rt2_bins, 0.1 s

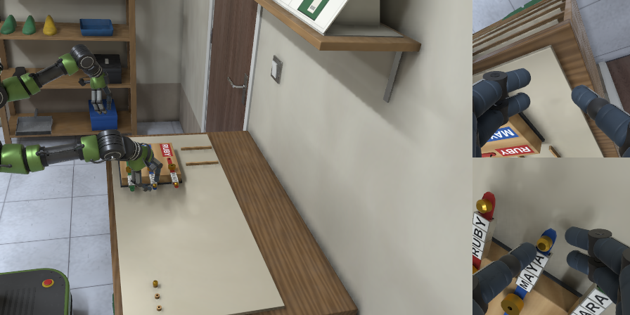R 566 -143 83, 32 13 -94, -81 -49 -34, 25, tips 0 -21 145, 12 20 147, -12 21 147. L 434 329 140, 16 -18 -97, 50 86 -8, 35, tips 0 26 146, 12 -26 147, -12 -25 146. Base. Camera 418 -1424 957, 28 82 -51, 96 -27 10

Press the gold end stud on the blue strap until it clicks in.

0 127 128 126 134 122 130 205 128 128 128 128 128 128 128 128 128 128 128 128 128 128 128 183 128 128 128 128 128 128 128 128 128 128 128 128
